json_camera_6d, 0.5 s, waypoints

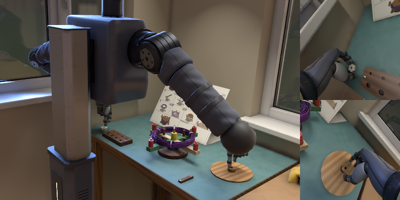R 337 253 1352, -4 96 28, 54 -21 81, 30, tips 15 16 124, 15 78 125, 6 43 74, -10 40 66, -22 39 59. L -225 111 1718, -4 96 29, -7 28 -96, 36, tips 14 -21 125, 23 -73 126, 7 -72 126, -10 -40 66, -21 -39 60. Base. Camera 658, 4 -96 -28
{"right": {"position": [0.337, 0.253, 1.352], "rotation": [-0.840, -0.188, 0.508, 0.540, -0.214, 0.814], "gripper": 0.030, "thumb": [0.015, 0.016, 0.124], "index": [0.015, 0.078, 0.125], "middle": [0.006, 0.043, 0.074], "ring": [-0.010, 0.040, 0.066], "little": [-0.022, 0.039, 0.059]}, "left": {"position": [-0.225, 0.111, 1.718], "rotation": [0.996, 0.060, -0.059, -0.074, 0.282, -0.956], "gripper": 0.036, "thumb": [0.014, -0.021, 0.125], "index": [0.023, -0.073, 0.126], "middle": [0.007, -0.072, 0.126], "ring": [-0.010, -0.040, 0.066], "little": [-0.021, -0.039, 0.060]}, "base": [0.000, 0.000, 0.000]}

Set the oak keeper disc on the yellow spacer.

{"right": {"position": [0.337, 0.277, 1.361], "rotation": [-0.836, -0.183, 0.517, 0.548, -0.217, 0.808], "gripper": 0.030, "thumb": [0.015, 0.016, 0.124], "index": [0.015, 0.078, 0.125], "middle": [0.006, 0.043, 0.074], "ring": [-0.010, 0.040, 0.066], "little": [-0.021, 0.039, 0.059]}, "left": {"position": [-0.225, 0.111, 1.718], "rotation": [0.996, 0.060, -0.059, -0.074, 0.282, -0.956], "gripper": 0.037, "thumb": [0.015, -0.020, 0.125], "index": [0.023, -0.072, 0.126], "middle": [0.007, -0.072, 0.126], "ring": [-0.010, -0.040, 0.066], "little": [-0.022, -0.039, 0.059]}, "base": [0.000, 0.000, 0.000]}
